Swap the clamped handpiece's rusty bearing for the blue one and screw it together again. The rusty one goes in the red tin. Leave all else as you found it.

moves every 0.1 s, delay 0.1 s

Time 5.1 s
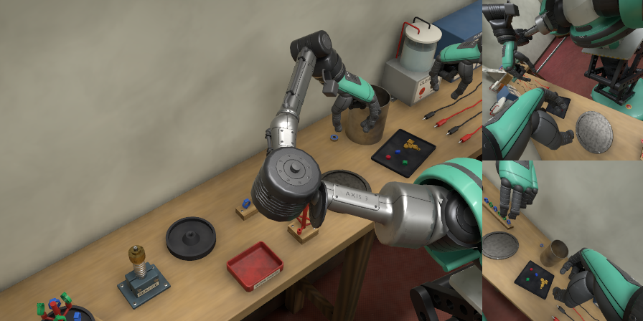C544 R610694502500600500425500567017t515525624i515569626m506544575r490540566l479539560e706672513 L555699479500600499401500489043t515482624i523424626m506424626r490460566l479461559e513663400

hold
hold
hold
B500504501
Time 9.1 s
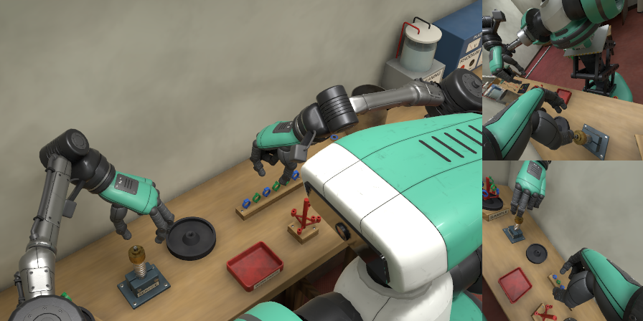C544 R510694435500600500414500550017t515525624i515569626m506544575r490540566l479539560e601672466 L448705409501600500400501504043t515482624i523424626m506424626r490460566l479461559e435661333

L490518507500509501500
L495521503
L498513500
L500504499
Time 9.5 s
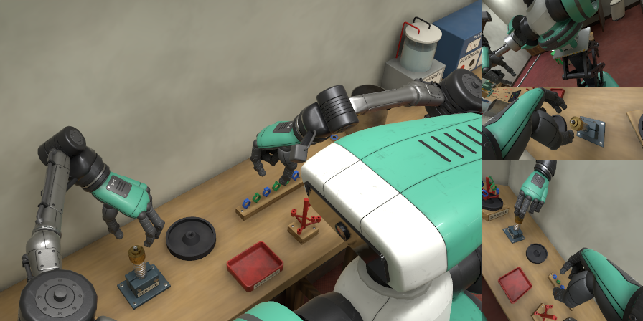C544 R510694436500600500414500550017t515525624i515569626m506544575r490540566l479539560e601672466 L443712413500600500402500518043t515482624i523424626m506424626r490460566l479461559e436662341

hold
hold
hold
hold
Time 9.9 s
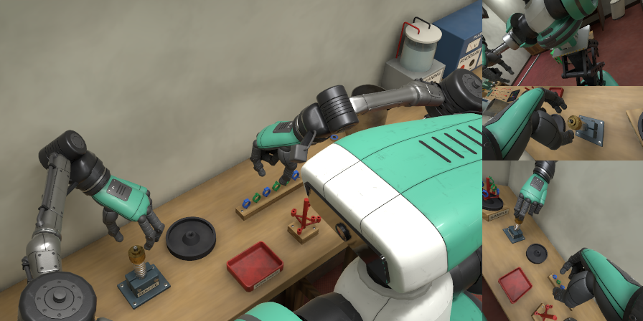C544 R510694435500600500414500550017t515525624i515569626m506544575r490540566l479539560e601672466 L443713413500600500402500518043t515482624i523424626m506424626r490460566l479461559e436662341

L500510499t500498500i500501500m500501500
L500520498t500493499i500504499m500503499
L500524498t500497500i500503500m500503500e499504499
L500520499t500494499i500503499m500503499
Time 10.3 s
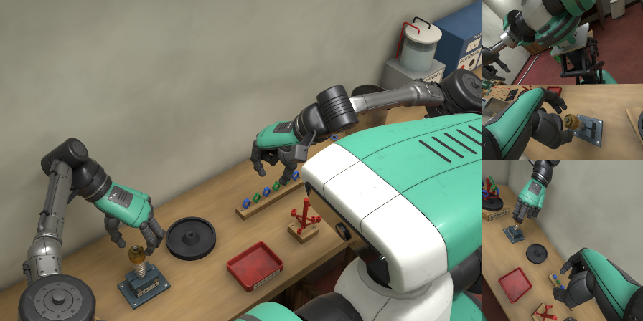C544 R510694435500600500414500550017t515525624i515569626m506544575r490540566l479539560e601672466 L443718412500600500402500518037t515478624i523426625m506426625r490460566l479461559e435664340

L501512499t501483497i500508499m500508498r500500498l500500498
Lt500498500i500501500m500501500r500500501l500501500
Lt501490498i500505499m500505499r500500499l500500499
L501499500t500504501i500500501m500500501r500500501l500500501
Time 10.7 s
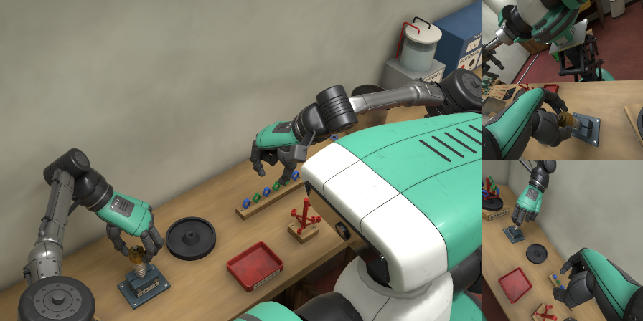C544 R510694435500600500414500550017t515525624i515569626m506544575r490540566l479539560e601672466 L443723412500600500402500518028t515473624i523431625m506431624r490460565l478461559e435665340

Li500503501m500503501
Li500502501m500498501
Li500505500
L500499500i500506500
Lt500497500i500501500m500501500
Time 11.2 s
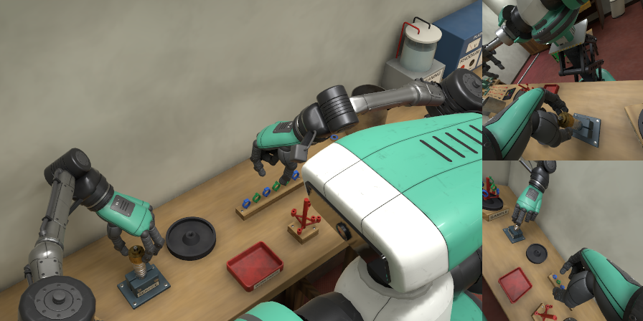C544 R510694435500600500414500550017t515525624i515569626m506544575r490540566l479539560e601672466 L443723412500600500402500518029t515477625i523434626m506431625r490460566l478461559e435665340

Lt501485497i499506498m500507498r500500499l501500499
Lt502474492i498512496m500513496r500500497l501500497
Lt502480494i499511496m500509497
Lt502480494i499512496r500500497l501500497
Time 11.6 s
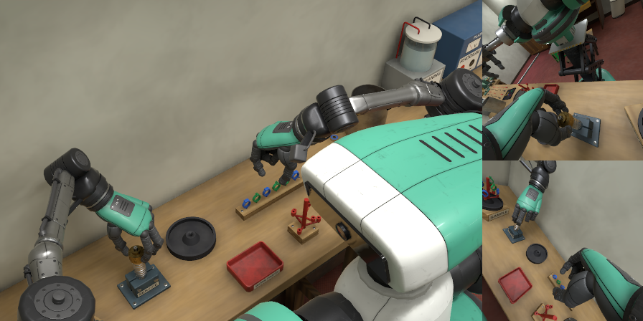C544 R510694435500600500414500550017t515525624i515569626m506544575r490540566l479539560e601672466 L443723412500600500402500518023t515472624i523435626m506434624r490460564l479461557e435665340

L501499500500499500500t502479493i498513496m500508497r500500497l501499498
L501499500500496500500i498512496l501499498
L500499500501492500500r500500497l500500498
L501499499501487500500l500500498
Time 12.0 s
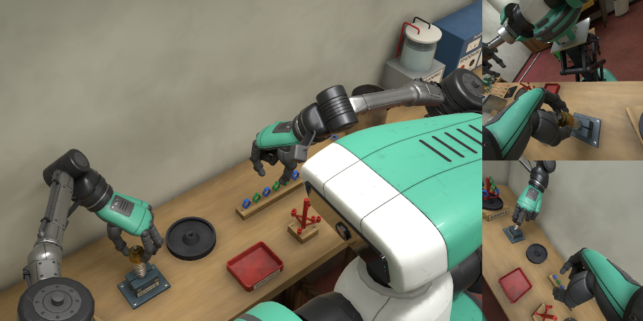C544 R510694435500600500414500550017t515525624i515569626m506544575r490540566l479539560e601672466 L443723412500600500401500514022t515472624i524436625m507434624r490460561l479460555e435665340

L501499499500482500500t503477492i498513495m499509496r500499497l500500498
L501499500500478500500t505474491i497514495m499511496l500499498
L501499500500474500500t508470489i497515495m499512495
L501499500500468500500t510469488m499513495r499499499l500499499
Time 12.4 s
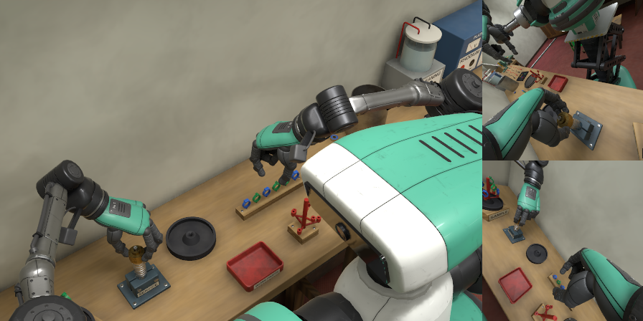C544 R510694435500600500414500550017t515525624i515569626m506544575r490540566l479539560e601672466 L443723411500600500401500486021t509472624i524437625m506434624r490459558l479460552e434665333

L501499500500461500500t512469488l500499499
L501499500501453500500t514469488r500499499
L502499500501451500500
L503499499501468500500
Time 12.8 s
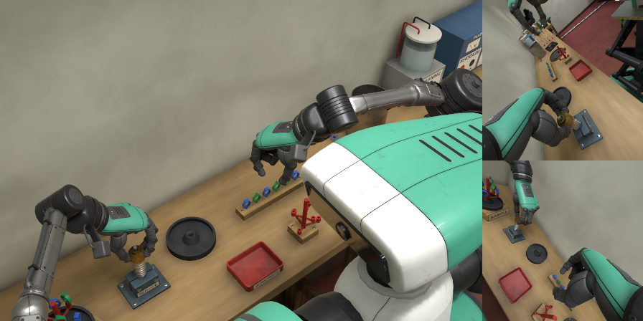C544 R510694435500600500414500550017t515525624i515569626m506544575r490540566l479539560e602672466 L443723412500600500426500432021t514472624i524436625m505435624r490458557l478458551e434665318

L503499499500488500500i497516494r499499499
hold
hold
L502500499499481500500t506470488m500511495
